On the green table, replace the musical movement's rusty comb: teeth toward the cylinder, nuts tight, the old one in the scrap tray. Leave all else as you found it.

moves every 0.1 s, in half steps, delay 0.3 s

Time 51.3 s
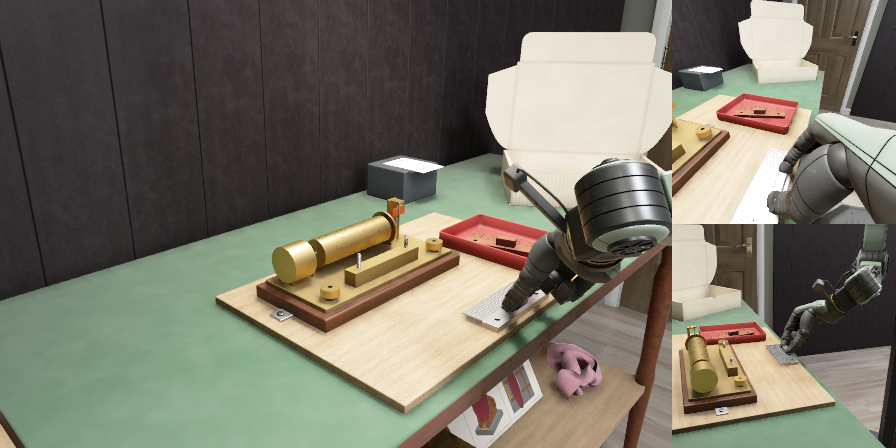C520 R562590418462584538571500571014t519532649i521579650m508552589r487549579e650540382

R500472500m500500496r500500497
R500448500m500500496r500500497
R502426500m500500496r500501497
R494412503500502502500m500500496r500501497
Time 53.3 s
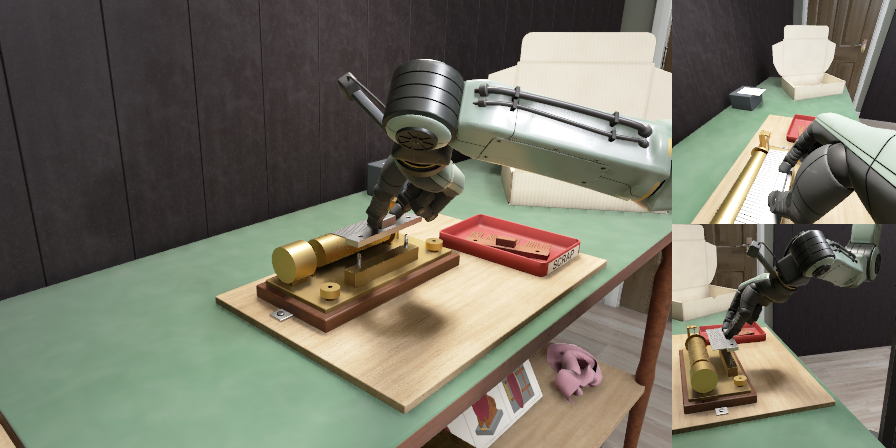C520 R518568435460582542572500569014t519533648i520578650m509554576r487552567e606535383

hold
R500506500502500502500
R500512502
R502508502502500502500
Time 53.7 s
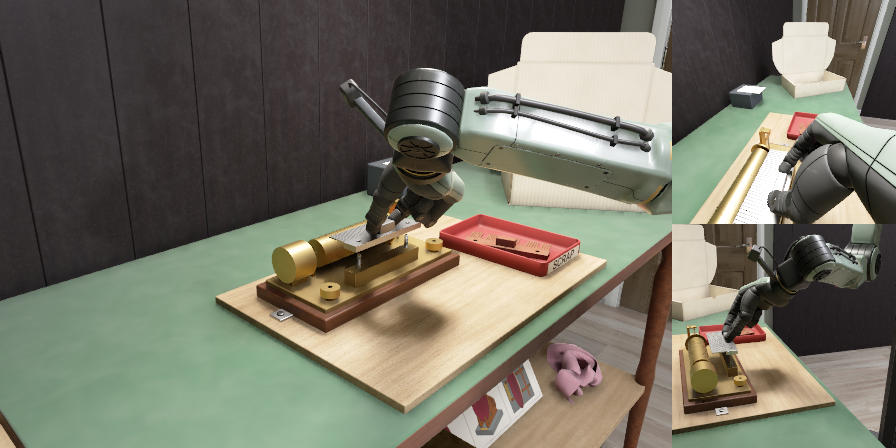C520 R518570435459581542572500569014t519533648i520578650m509554576r487552567e607535382

hold
hold
R502496498500498500500
R502496498500496500500
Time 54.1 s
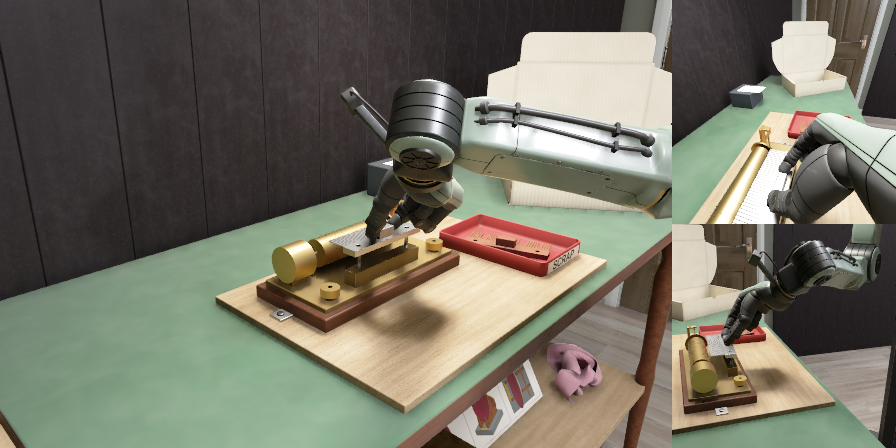C520 R518572436459580543572500569014t520533648i520578650m509554576r487552567e607535382

hold
hold
R502500500
R502502500
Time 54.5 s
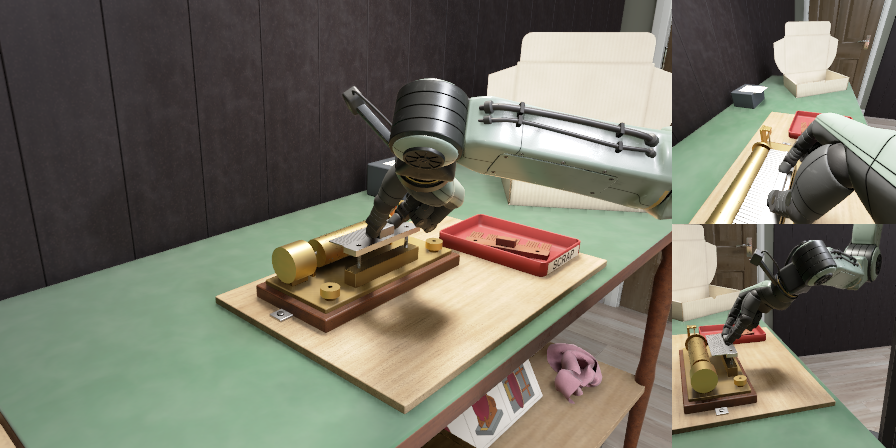C520 R518571435458580542571500571014t520533648i520578650m509554576r487552567e608536382

R502504500
R500504500
R500506500
R500506500
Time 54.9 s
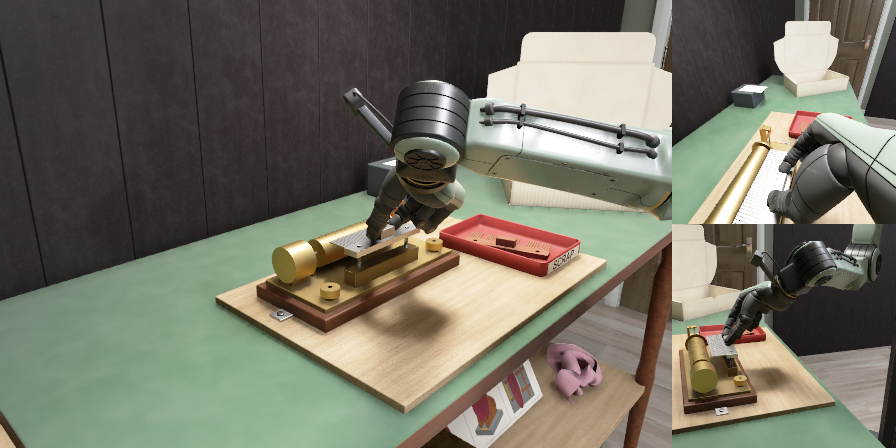C520 R518572435458580542571500571014t520533648i520578650m509554576r487552567e608536382

hold
hold
hold
R502504500
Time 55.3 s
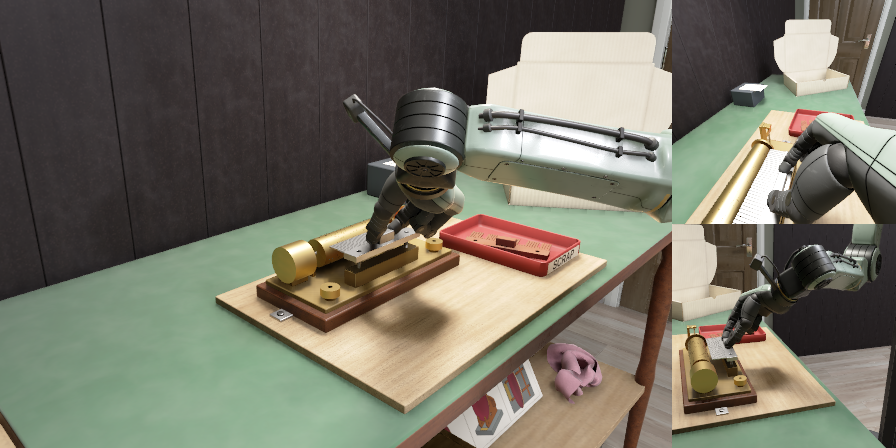C520 R518574436458580542571500570014t520533648i520578650m509554576r487552567e608536382

R502512500
R502514500
R500512500
R500508498
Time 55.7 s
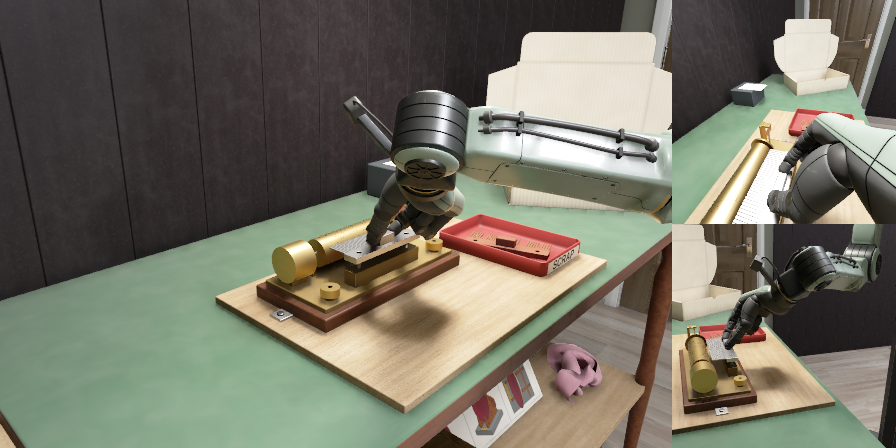C520 R518575436458580542571500571014t520533648i520578650m509554576r487552567e609536382

R500506498
hold
R502500500
hold
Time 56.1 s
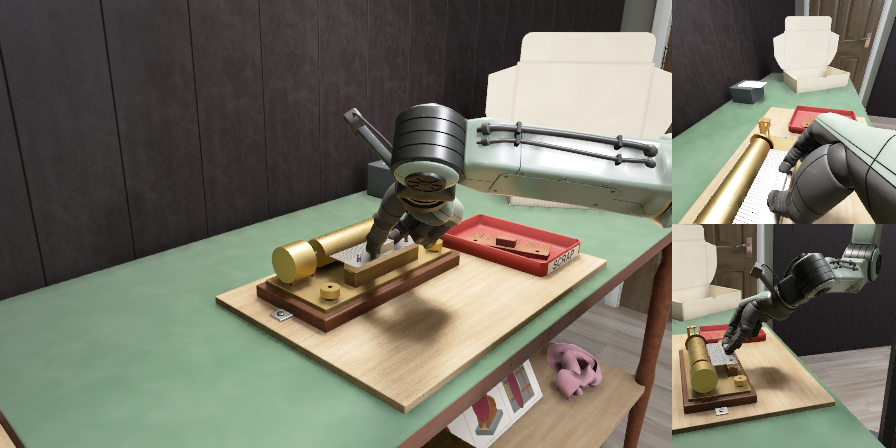C520 R518578436458580542571500570014t520533649i520578650m509554576r487552567e608536382

hold
R500502500t502515496i502485496
Rt501505499i501495499
Rt500499500i500501500
hold
Rt500499500
R500498500i500501500
R500482502500496500500t500497500i500503500
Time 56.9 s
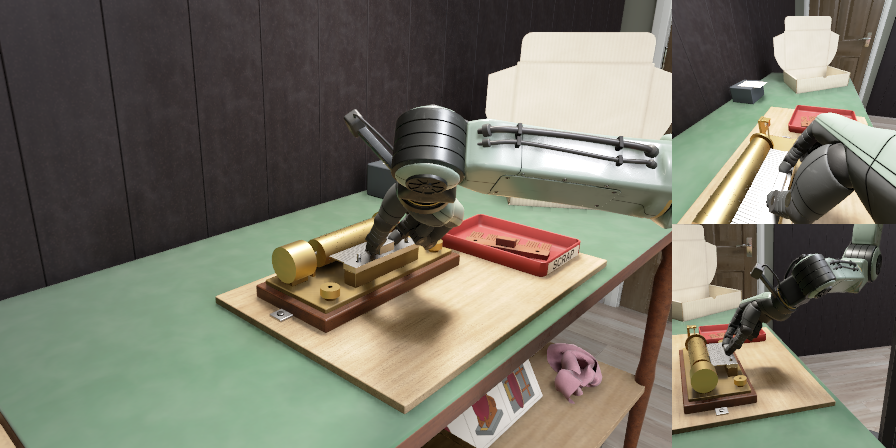C520 R518578435458580542571500571017t520531649i520579650m509554576r487552567e609536382

R500468502500490498500t499496500i499505500m500499504r500498504
R502468504498478496500t499497500m500499507r500498506
R505476506495468494500m499500507r500499506
R507482509495466492500m499500507r500499507
R510484513495464492500m500499506r500499506
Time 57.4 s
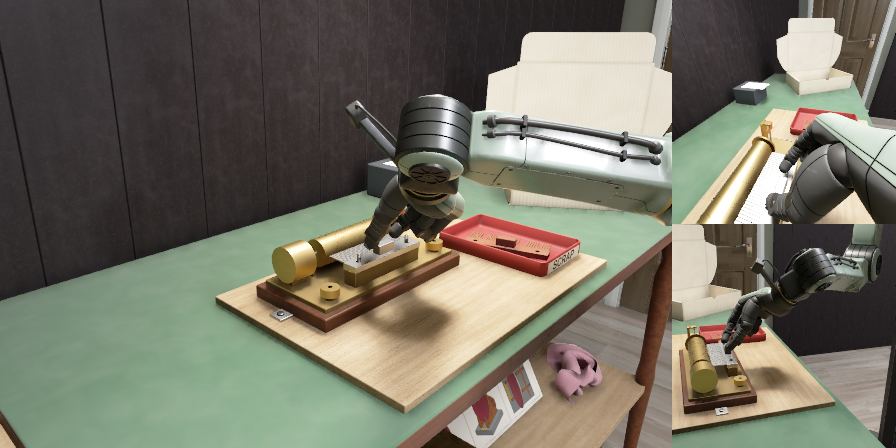C520 R518573436456581539567500575022t520528649i520583650m509553578r487551569e612537382

R512486515495464492500r500498505
R514488517497466490500m500500503
R516490518497466490500t500501500
R518494520497464492500r500500501
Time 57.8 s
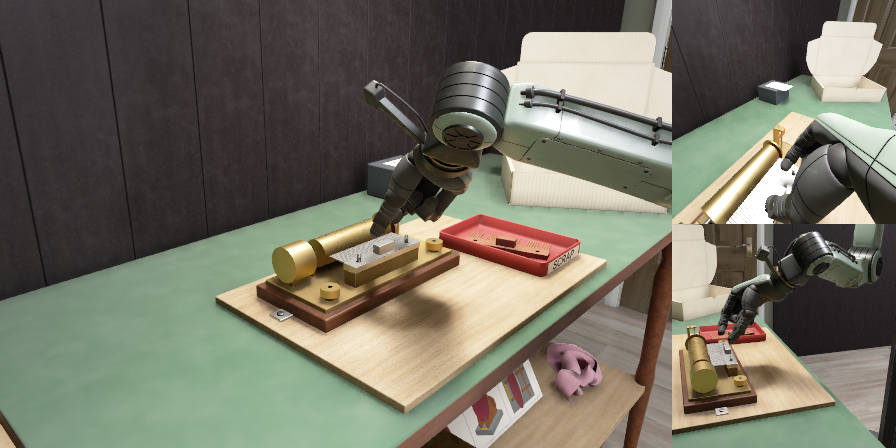C520 R520570437453585523544500590023t519527649i520585650m508552587r487549578e621539383

R519496522499464492500
R519496522499466492500m500500501
R516498520499466490500
R516500518501464490500
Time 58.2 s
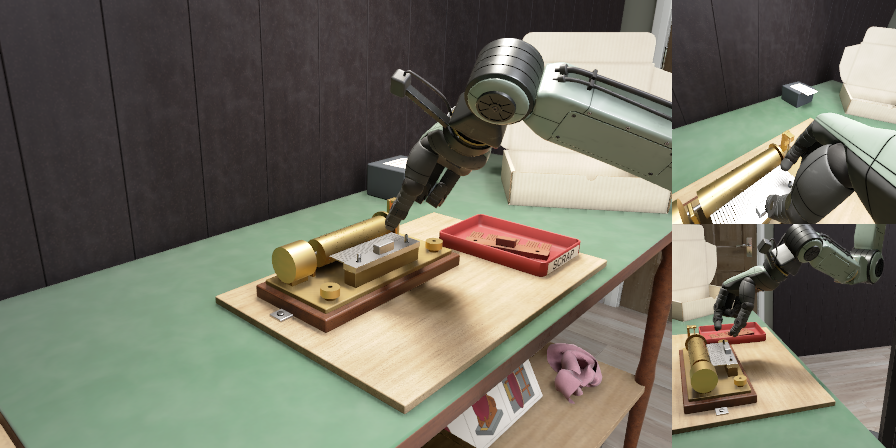C520 R523568441455589508519500598022t520528649i520585650m508552589r487548580e629540384

R518500518501464492500
R518500520503464492500
R516498520503464492500
R516498518503466490500
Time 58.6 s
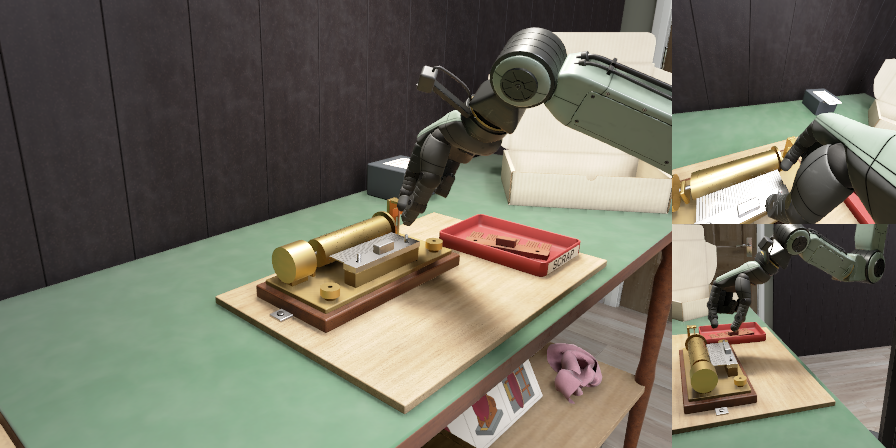C520 R527568444461592496492500600022t520528649i520585650m508552590r487548580e632540384

R514500519503466490500
R514502517503464492500
R514502517505464491500
R512502515505466491500
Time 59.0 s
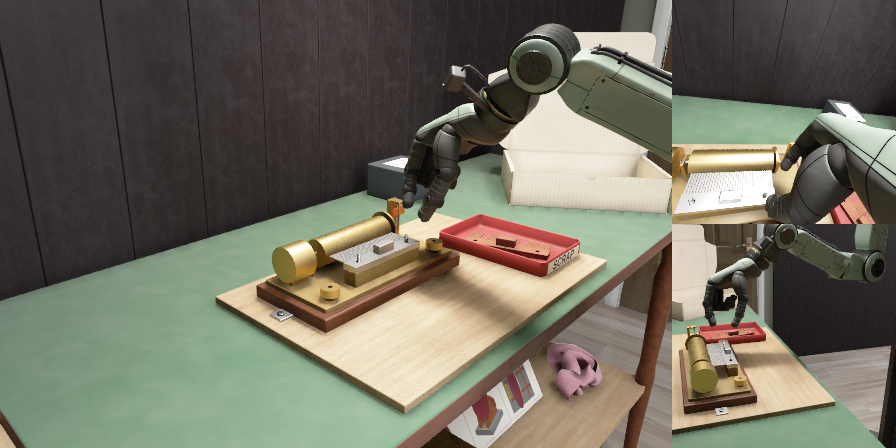C520 R531568448470595489465500594022t520528649i520585650m508552590r487548580e633540385

R512502513505466491500
R511504511507464493500
R509506511507464493500
R507508509507464493500
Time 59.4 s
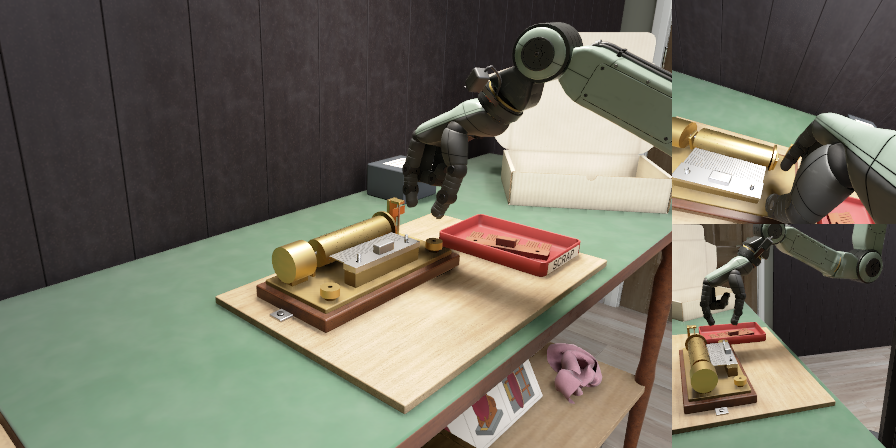C520 R534568451479597485442500581022t520528649i520585650m508552590r487548580e631540387

R507508507507464493500
R507510505507466493500
R505510506508466495500
R502510504508464497500
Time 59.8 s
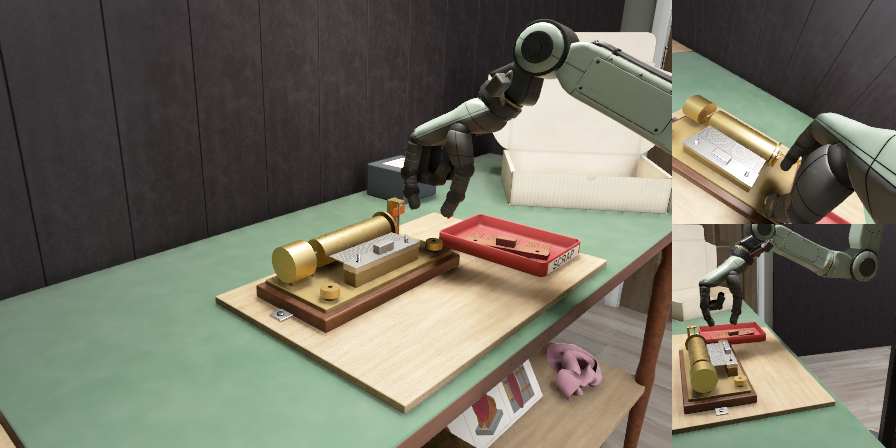C520 R536570453488598486424500565022t520528649i520585650m508552590r487548580e629540390

R502510502508464497500
R500508500510464497500
R500508500510466497500
R502510500510466497500
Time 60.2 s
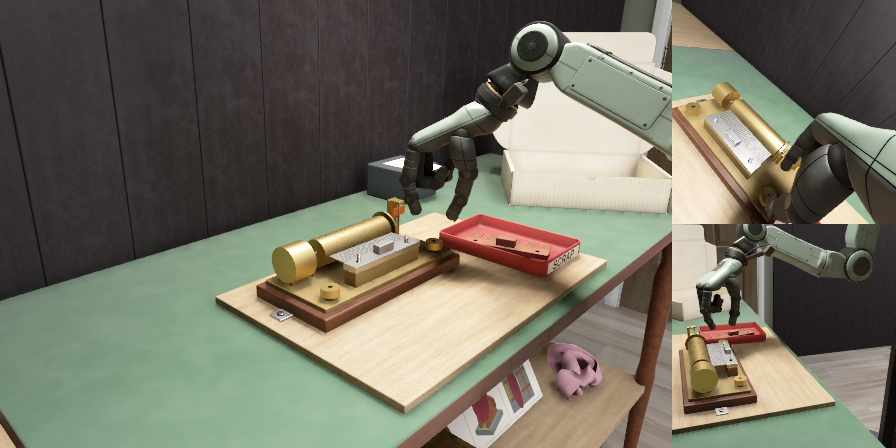C520 R538572455495599489409500542022t520528649i520585650m508552590r487548580e627539393

R502510500510464497500
R500506500508468499500
R498504500504480500500
hold
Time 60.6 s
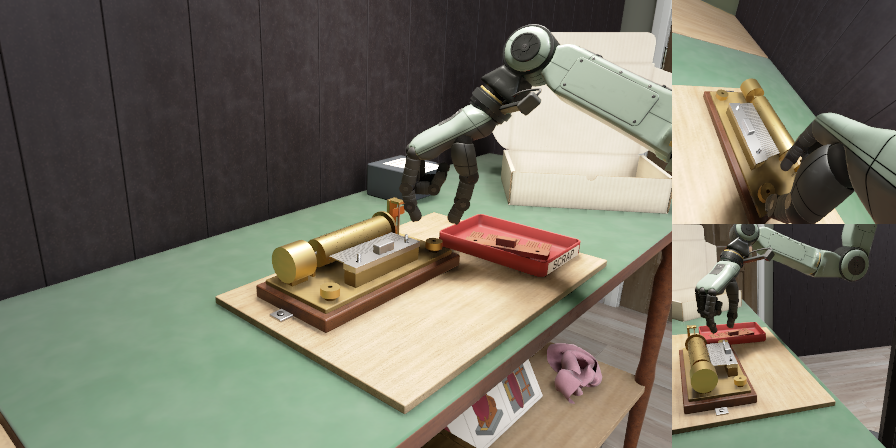C520 R538574455500600497401500512022t520528649i520585650m508552590r487548580e625538397

hold
hold
R502516500
R502534498
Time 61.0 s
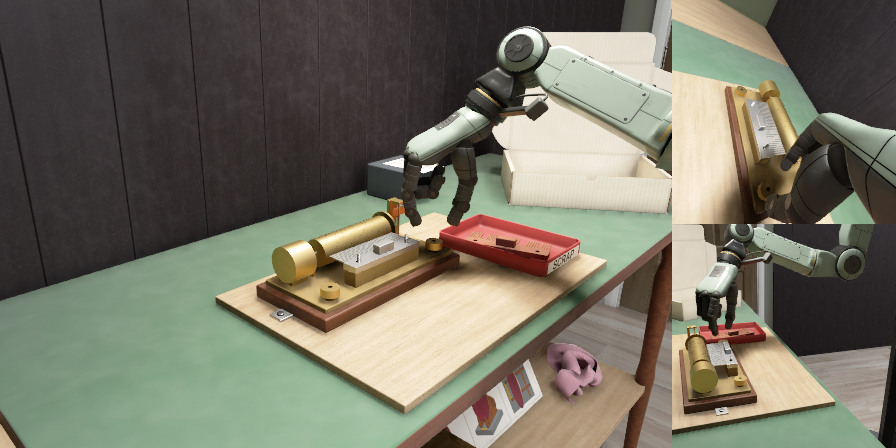C520 R538575455500600500400500500022t520528649i520585650m508552590r487548580e624538398

R502538498
R500532500
R500524500
R500518500
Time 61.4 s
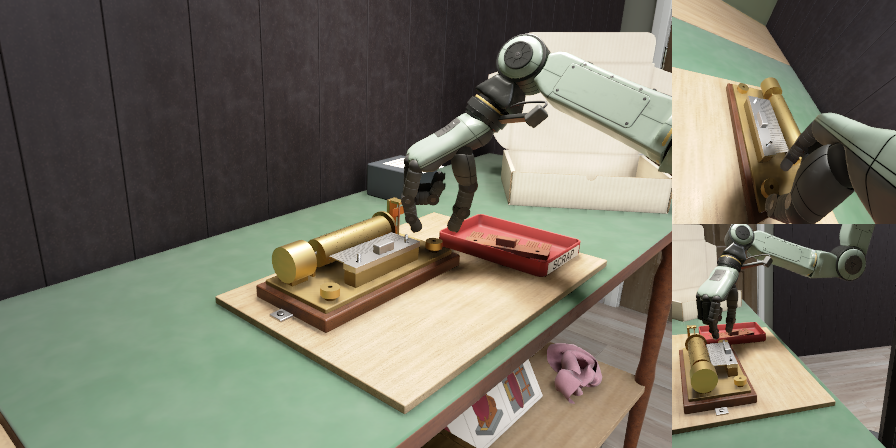C520 R538580455500600500400500500022t520528649i520585650m508552590r487548580e625538397

R500510500
hold
hold
Rt500502500i500497500
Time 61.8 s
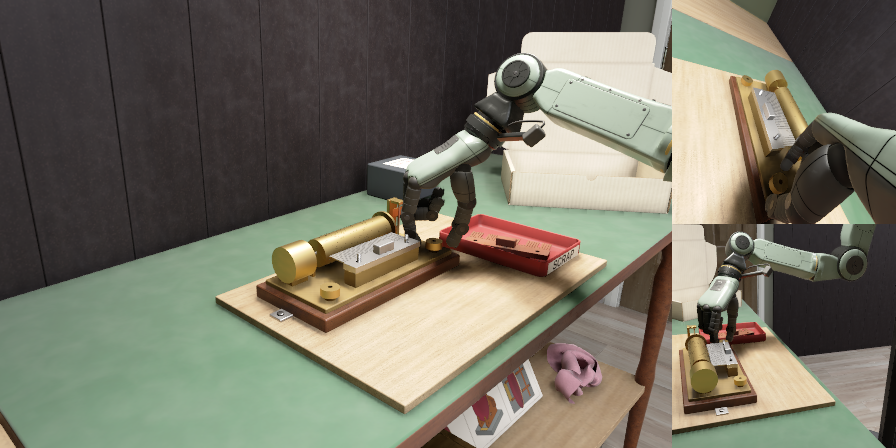C520 R538585455501600500400501500022t520528649i520585650m508552590r487548580e625538397

Rt500505500i501494500
hold
Rt500504500i501494500
Rt500504500i501494500
Rt500504500i500494500
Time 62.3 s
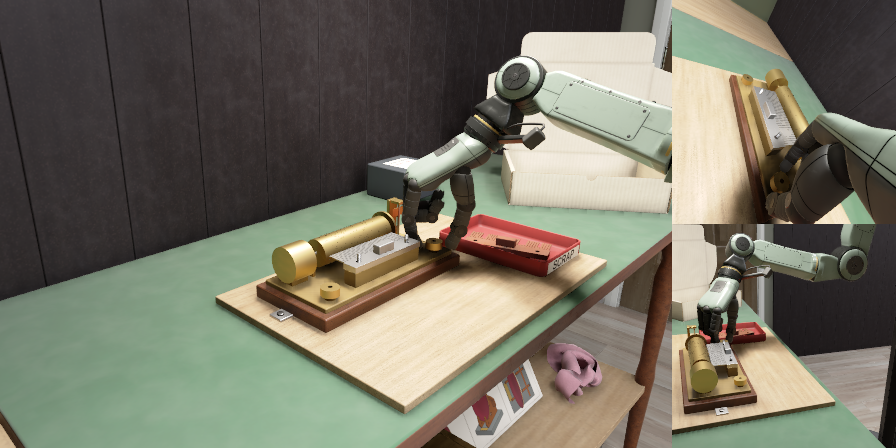C520 R538585455500600500400500500015t520532649i520580650m508552590r487548580e625538397

Rt500501500i500499500
Rt500503499i500496499m500500499r500500499
Rt500507498i501492498m500500497r500500497
Rt501510497i502489497m500499496r500500496
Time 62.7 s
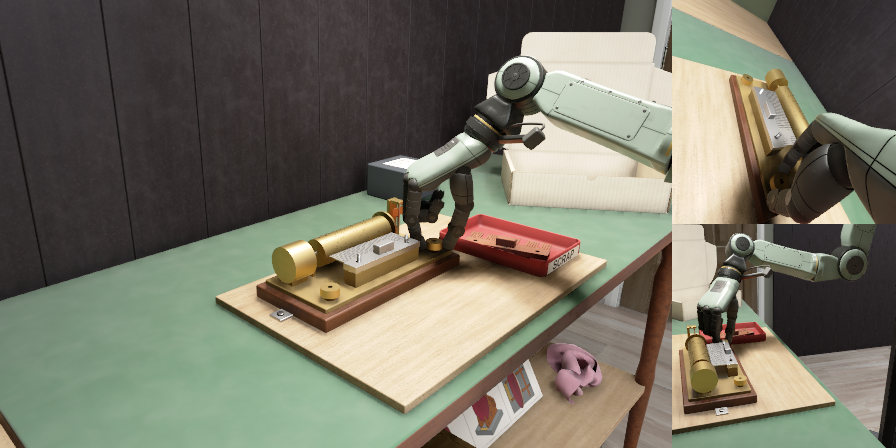C520 R538585455500600500400500500012t520534649i521577651m508552590r487548580e625538397

R500496500m500500496r500500496
R500476500t500511498i501489497m500500496r500500496
R498452498m500500496r500500497
R487434491m500500496r500500497
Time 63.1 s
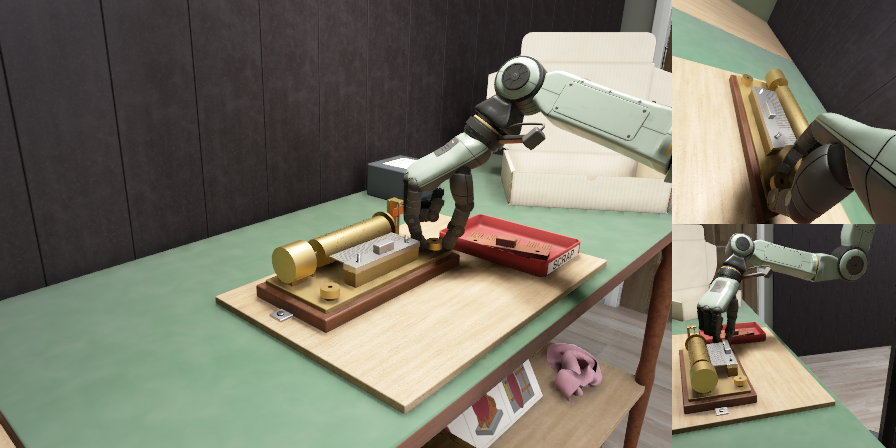C520 R538585455500600500400500500010t520535648i521575650m508552586r487548576e625538397

R476432481t501511497m500500496r500501497
R460454468500500500500
R452482463m500500496r500501497
R458502468
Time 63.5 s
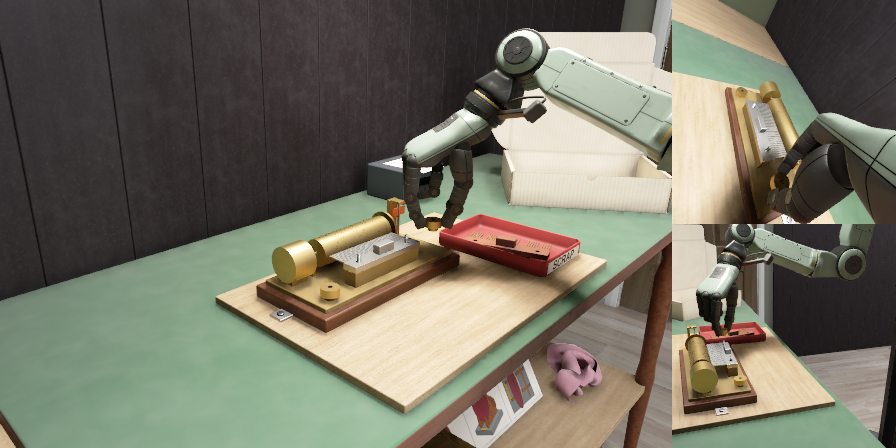C520 R536572453500600500400500500010t520535649i521575650m508552581r487549572e623538398

R471512477
R485516488i502489497m500502498r500502498
R495516494
hold
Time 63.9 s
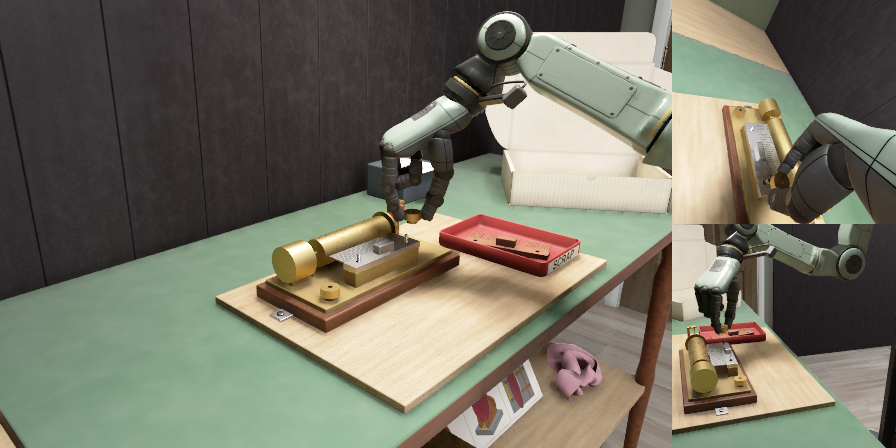C520 R527571447501600500400501500009t520535648i521575650m508552577r487550569e620537398

hold
R500500500
hold
hold
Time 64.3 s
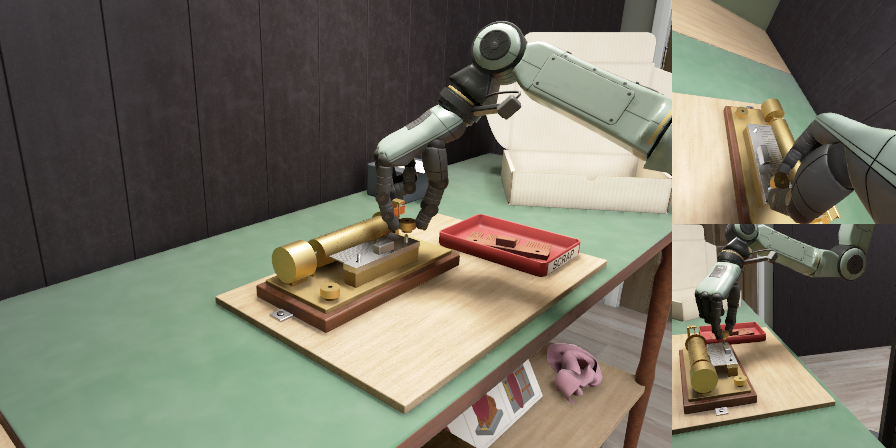C520 R526573445500600500400500500010t520535648i521575650m508554575r487552567e620537397

R500502500
R500504500
R500506500
R500508500
R500508500
R500508500
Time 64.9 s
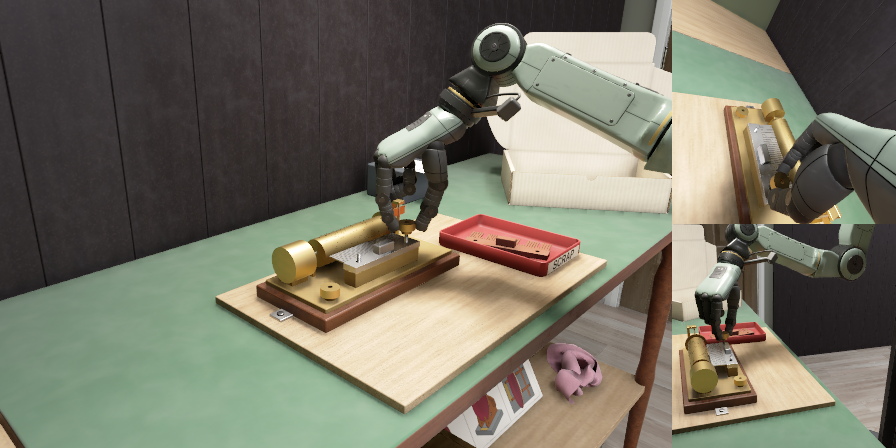C520 R526574445500600500400500500010t520535648i521575650m508554575r487552567e620537397

hold
hold
hold
R500502500
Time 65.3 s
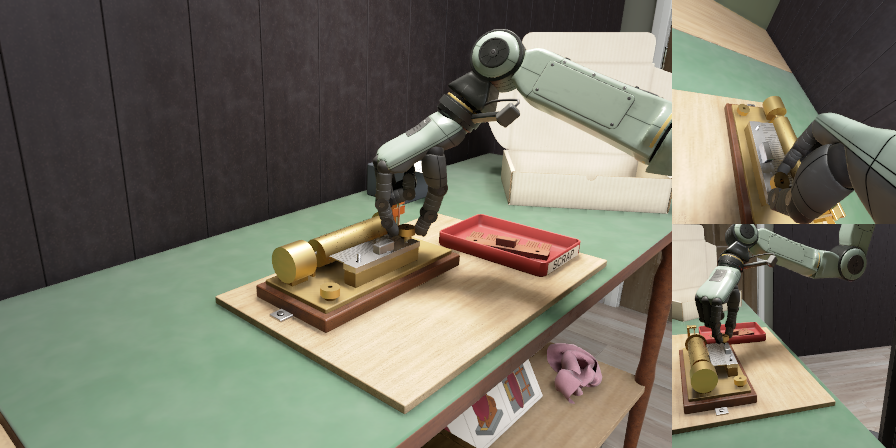C520 R526576445500600500400500500010t520535648i521575650m508554575r487552567e620537397

R500504500500504500500
R500502500500526500500
R500500500500550500500
R500500500500560500500
R500500500502542502500
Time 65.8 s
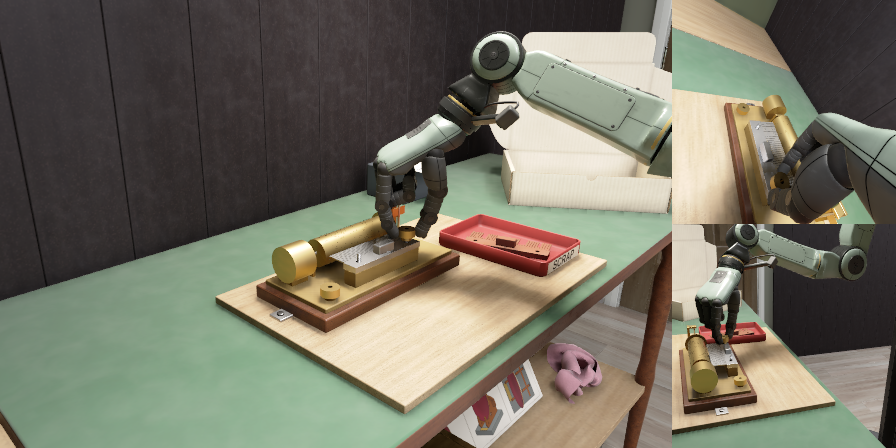C520 R526576445500600500400500509011t520535649i521575650m508554575r487552567e621538395

R500500500502516502500
hold
hold
R500500500500500498500t501506499i501494498
